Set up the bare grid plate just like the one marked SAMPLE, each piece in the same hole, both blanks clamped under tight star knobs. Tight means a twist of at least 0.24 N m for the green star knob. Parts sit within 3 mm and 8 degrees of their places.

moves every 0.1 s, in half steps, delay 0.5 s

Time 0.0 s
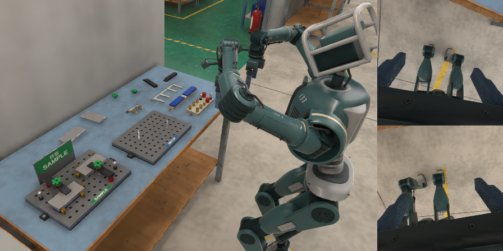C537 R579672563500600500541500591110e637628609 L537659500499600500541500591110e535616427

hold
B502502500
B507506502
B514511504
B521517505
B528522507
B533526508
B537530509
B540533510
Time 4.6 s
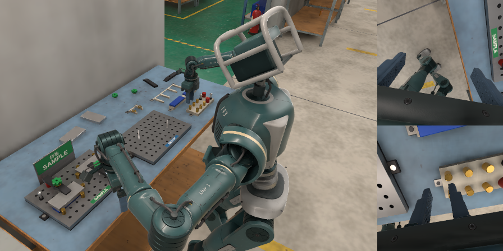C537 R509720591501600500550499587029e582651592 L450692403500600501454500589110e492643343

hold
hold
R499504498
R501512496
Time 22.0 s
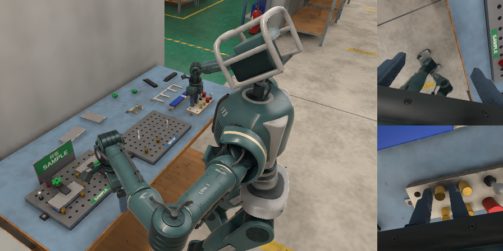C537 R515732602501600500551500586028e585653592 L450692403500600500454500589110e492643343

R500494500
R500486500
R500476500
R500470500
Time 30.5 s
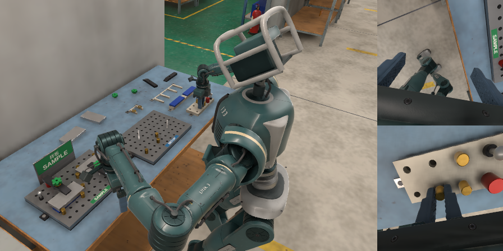C537 R525732597502600500552499586015e595653589 L450692403500600500454500589110e492642343

R434472445
R425482439e425482516 Le502500499
R422488436e413478512
R420488437499500503500e411480506
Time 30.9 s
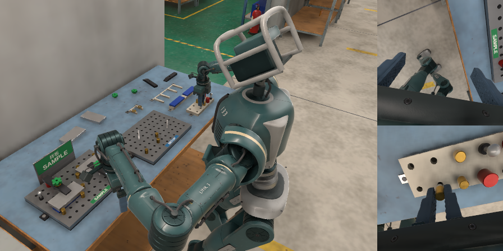C537 R525726596502600500552499586015e596653589 L450692403500600500454500589110e492642343

R422492434e406482499
R422494434
R422498436
R422500436
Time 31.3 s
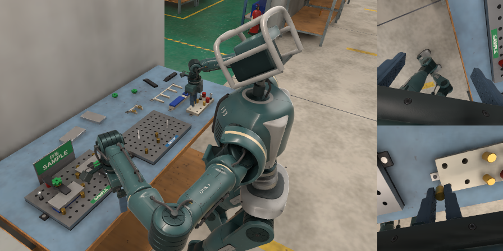C537 R512720585502600500551499586015e584651592 L450692403500600500454500589110e492642343

R422500436
R422502436
R422506436
R425512438e414498456
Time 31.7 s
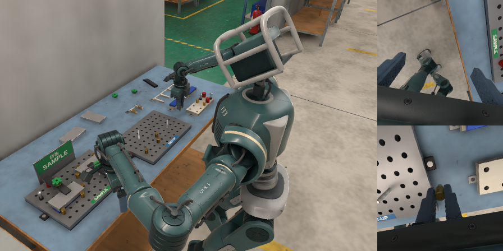C537 R494718571502600500552499586015e563646592 L450692403500600500454500589110e492642343

R432520441
R443526452
R467524473
R489516493
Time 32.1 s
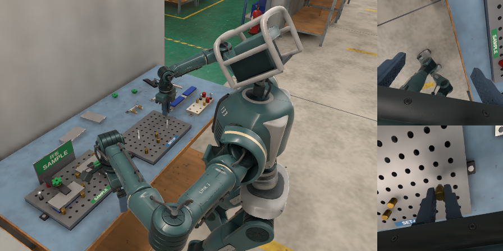C537 R477719557502600500552499586015e543646587 L450692403500600500454500589110e492642343

R501508502
hold
hold
hold
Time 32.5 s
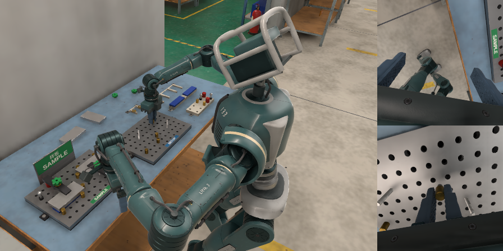C537 R462723545502600500552499586015e526647577 L450692403500600500454500589110e492643343

R500500500
R500504500
R502508499
R502508499
R500508500
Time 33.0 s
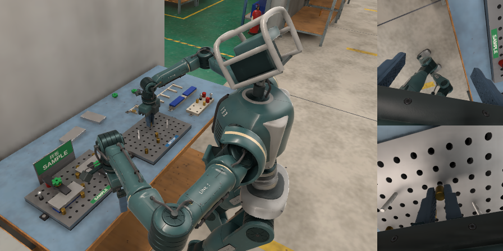C537 R461725544501600500551500586015e524648576 L450692403500600500454500589110e492643343

R500510500
R500510500
R500510500
R500512500
R500510500
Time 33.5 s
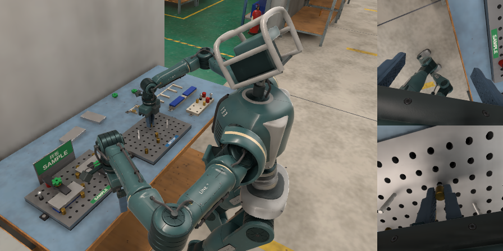C537 R461726544501600500551500586015e524649576 L450692403500600500454500589110e492643343

R500508500
R500508500
hold
hold
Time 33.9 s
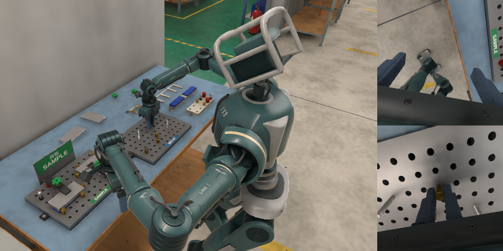C537 R461729544501600500552500586015e524650576 L450692403500600500454500589110e492643343

hold
R500500500500500500513
R500496500
R502482499
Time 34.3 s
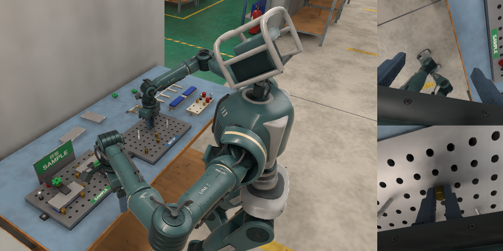C537 R461731544501600500551500586015e523651576 L450692403500600500454500589110e492643343

R505468502500502500500
R522460526500518500500
R544460552500534500500
R561470570500546500500
R568480578500552500500
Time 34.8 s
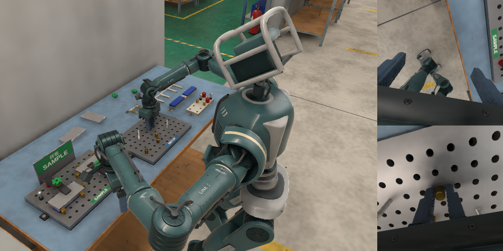C537 R461731544501600500551500586025e523651576 L450692403500600500454500589110e492643343

R572486583500554500500e588490539
R574492582501554497500
R573494580501554497500
R574496582500554500500
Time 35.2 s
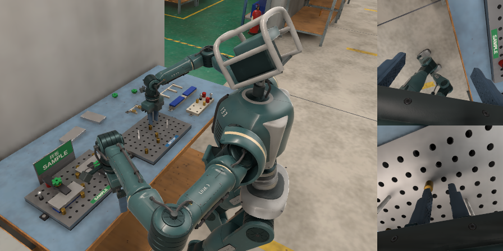C537 R466723549501600500562500578028e531647581 L450692403500600500454500589110e492643343

R572496583500554500500
R571498581502554499500
R571502581502554499500
R572504583500554500500
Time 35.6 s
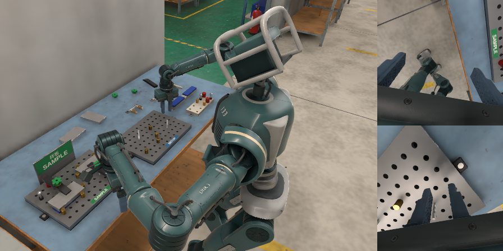C537 R481719567501600500588499547028e550645589 L450691403500600500454500589110e492642343

R572508583500554500500
R571512581502554499500
R563522571502548499500
R553530560502540499500
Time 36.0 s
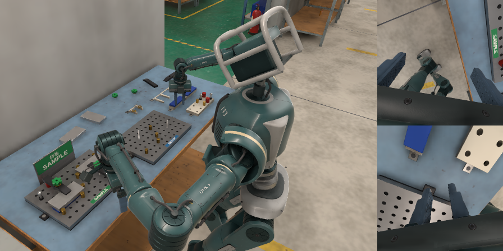C537 R497718585501600500600499507028e570648593 L450692403500600500454500589110e492642343

R532524535500522500500
R510514511500508500500
hold
hold
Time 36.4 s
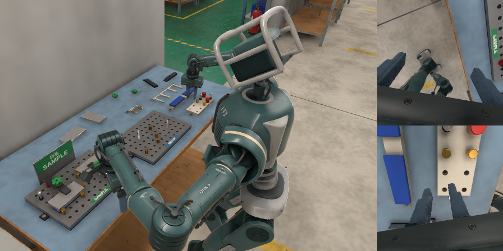C537 R513720603501600500594499466028e586651592 L450692403500600500454500589110e492642343

R500500500
hold
hold
R500506500
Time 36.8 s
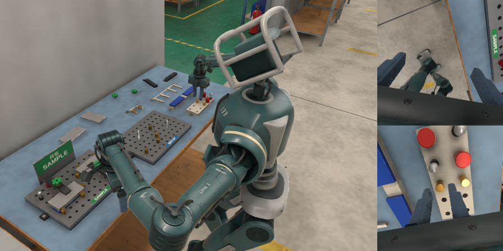C537 R521725611501600500586499448028e590652591 L450691403500600500454500589110e492642343

R500512500
R500518500
R500524500
R499522498
R497516499
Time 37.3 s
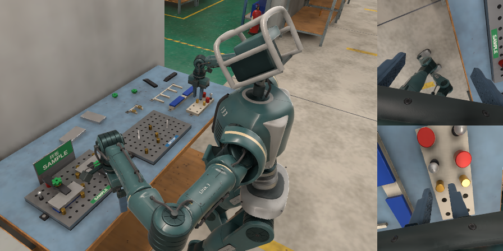C537 R520725611501600500586499449028e590652591 L450692403500600500454500589110e492642343

R500510500
hold
R501502502
hold
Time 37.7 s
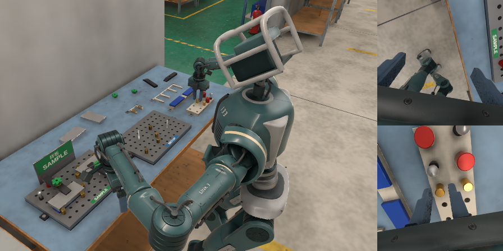C537 R521730611501600500586499449028e589653591 L450692403500600500454500589110e492642343

hold
hold
R500500500500500500472
hold
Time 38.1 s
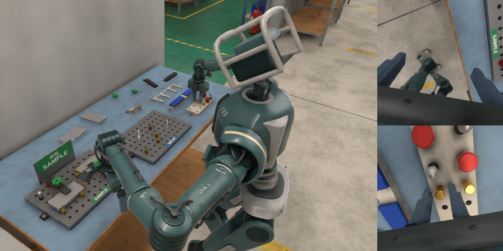C537 R520731611501600500586499449028e588653591 L450692403500600500454500589110e492642343

hold
hold
hold
hold
R500494500
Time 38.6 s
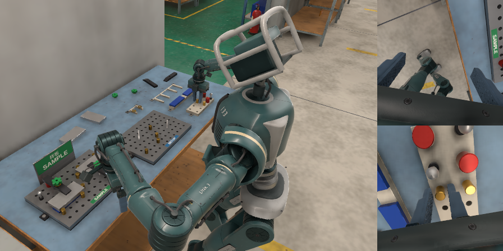C537 R520731611501600500586499449021e588653591 L450692403500600500454500589110e492642343

R500486500
R500476500
R499470498
R486466486
R465464466
R443468448
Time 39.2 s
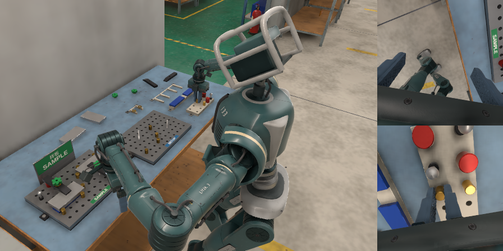C537 R520731611501600500586499449015e588653591 L450692403500600500454500589110e492642343

R431476437e442480510 Le502500499
R425484433
R423488434
R425494431
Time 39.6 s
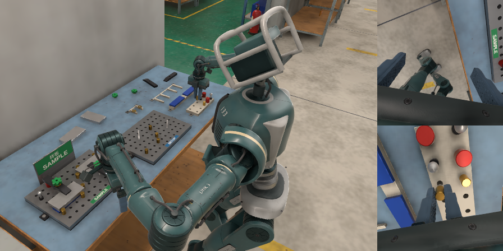C537 R519725610501600500586500448015e589652591 L450691403500600500454500589110e492642343

R425494431
R424496429
R424498429
R424500429e414488480
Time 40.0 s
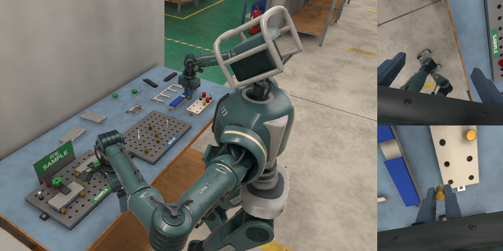C537 R505719597501600500586499449015e578649593 L450691403500600500454500589110e492642343

R425502431e414486473
R425504431
R425508431
R430516436
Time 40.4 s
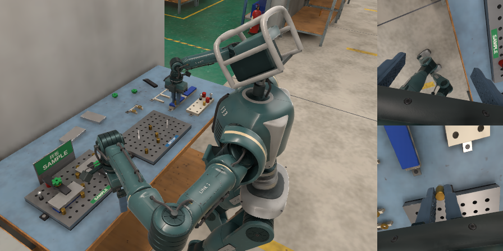C537 R489718582501600500586499448015e560646592 L450692403500600500454500589110e492642343

R439526443
R456526460
R479520482
R497512497
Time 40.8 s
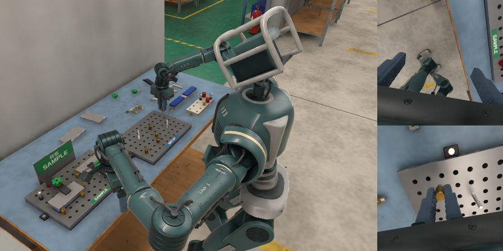C537 R472719567502600500586499448015e541645586 L450692403500600500454500589110e492643343

hold
hold
hold
R500500500
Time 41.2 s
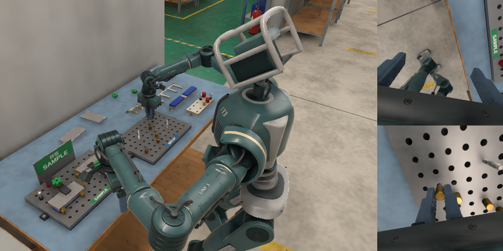C537 R459724555502600500586499448015e526647578 L450692403500600500454500589110e492643343

R498502501
R498504501
R500506500
R500508500
R500510500
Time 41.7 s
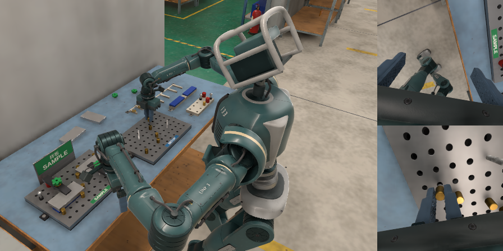C537 R458725554501600500586499448015e526648577 L450692403500600500454500589110e492643343

R500510500
R500510500
R500510500
R500510500
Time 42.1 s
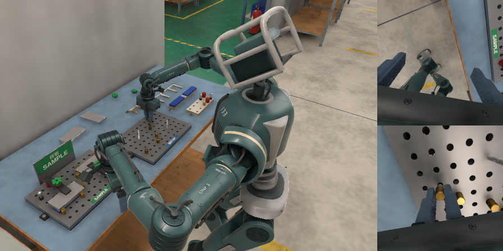C537 R458726554501600500586499449015e525649577 L450692403500600500454500589110e492643343

R500508500
R500508500
R500508500
R500506500
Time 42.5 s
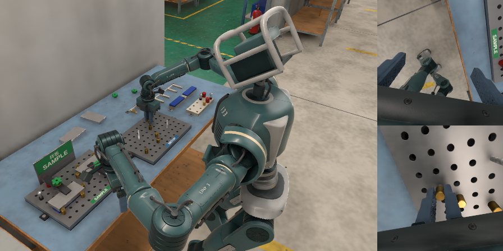C537 R458728554501600500586499449015e525650577 L450692403500600500454500589110e492643343

hold
hold
R500502500500500500513
R500498500
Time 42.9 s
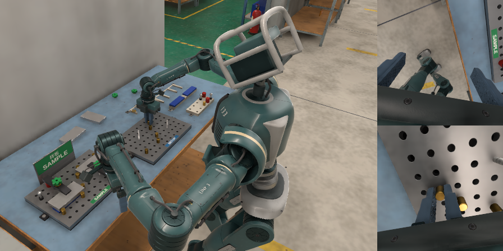C537 R458730554501600500586499448015e525651577 L450692403500600500454500589110e492643343

R500482500
R505466502
R528462520
R555464540
R574474554
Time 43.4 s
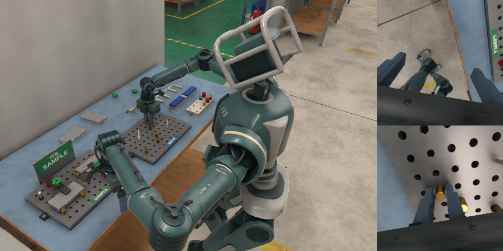C537 R458731554501600500586499449024e525651577 L450692403500600500454500589110e492643343

R583484560e585488542
R585492561e592492537
R588496562e594496530
R588498562e598502525
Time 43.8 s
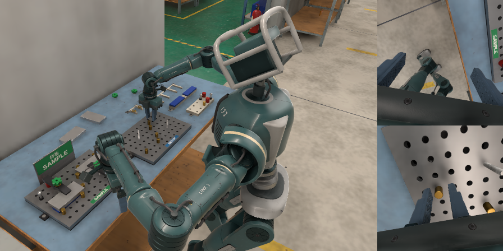C537 R462724557501600500586499449028e528648579 L450692403500600500454500589110e492643343

R586498563
R586500563
R588504562
R588506562
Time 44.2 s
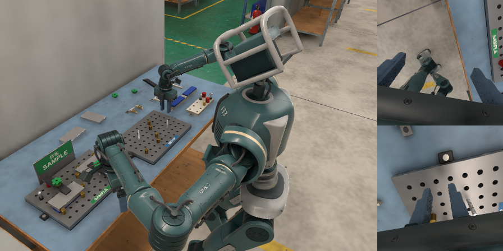C537 R481721570501600500586500449028e547646589 L450692403500600500454500589110e492642343

R588508562499500498500
R586512563
R585516561
R577526555
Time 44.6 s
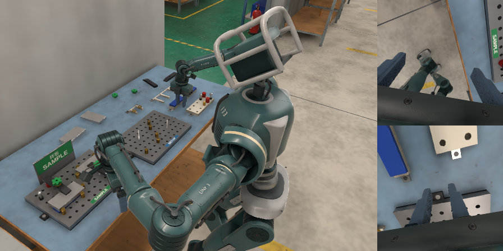C537 R500720584500600500586500449028e569647593 L450692403500600500454500589110e492643343

R565534545
R537538525
R512534509
R501520502
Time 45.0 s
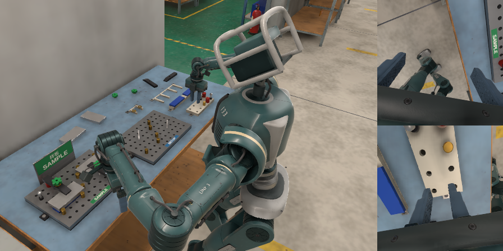C537 R519723597501600499586499449028e589652591 L450692403500600500454500589110e492643343

hold
hold
hold
hold
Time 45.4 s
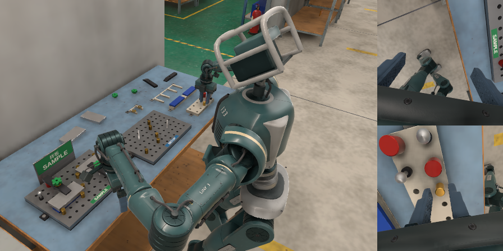C537 R530730605501600499586499449028e600654588 L450691403500600500454500589110e492643343

R497500499
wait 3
R500500500500500500472
hold
hold
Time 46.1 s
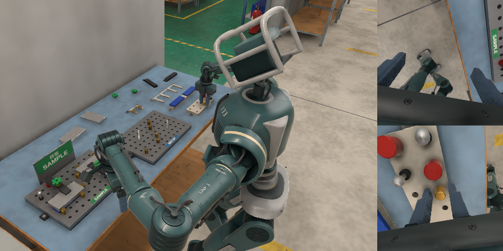C537 R530731605501600500586499449028e599654588 L450692403500600500454500589110e492643343

hold
hold
hold
R502496499
R502486499
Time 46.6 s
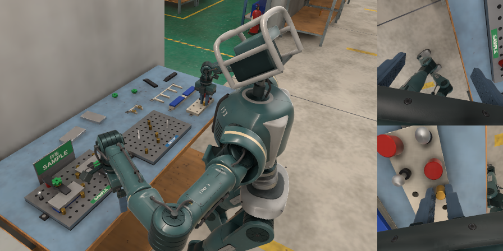C537 R530731605501600500586499449016e599654588 L450692403500600500454500589110e492643343

R501476497
R499472498
R487468492
R461466480
R435470468
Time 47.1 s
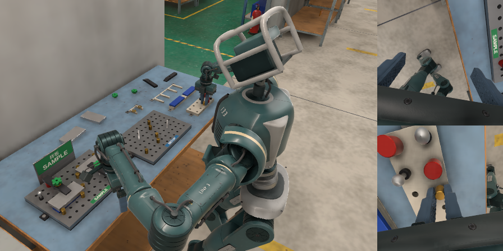C537 R530731605501600500586499449015e599654588 L450692403500600500454500589110e492643343

R421480458
R416486455
R414490456e417478512
R414494454e413474507
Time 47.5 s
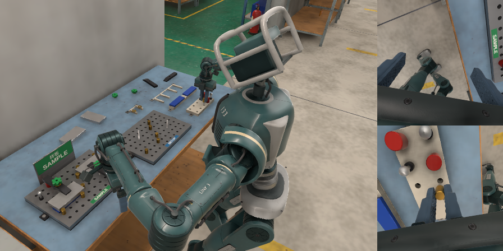C537 R528724604501600500586499448015e600654588 L450691403500600500454500589110e492643343

R414496454
R416498455
R416500455
R416502455
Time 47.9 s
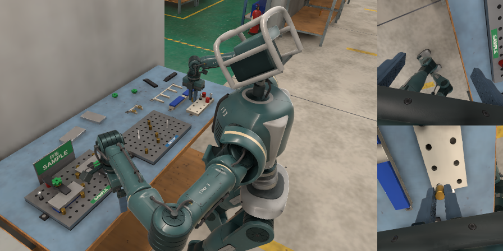C537 R511720595501600500586499449015e586651592 L450691403500600500454500589110e492643343

R414504456
R419512457
R429522462
R451524475e450504479
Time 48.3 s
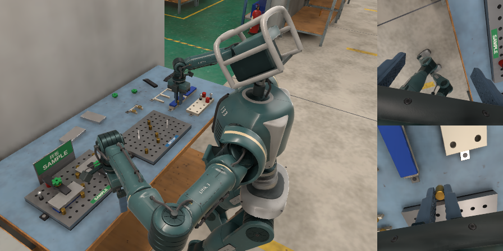C537 R492720585502600500586498449015e566647592 L450692403500600500454500589110e492642343

R479518488e480502490
R496510499e497504499
Re500500500
R501500502
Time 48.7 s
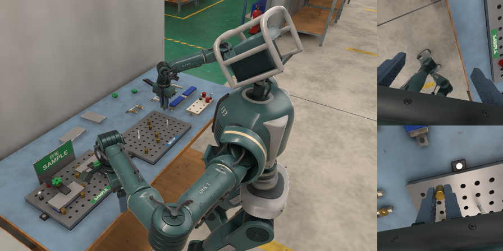C537 R474722575502600500586498449015e546646588 L450692403500600500454500589110e492642343

hold
hold
hold
hold
